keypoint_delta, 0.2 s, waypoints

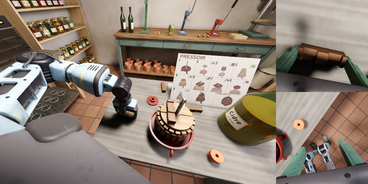R 358 260 -17, 0 100 0, 64 0 -77, 71. L -64 462 284, 0 100 1, 96 1 -28, 95. Base. Head 30 45. Camera 486, 0 71 71, 100 0 0

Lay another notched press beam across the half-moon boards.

R500500500500501500500500499 L500502500490499503510500497 B500500500
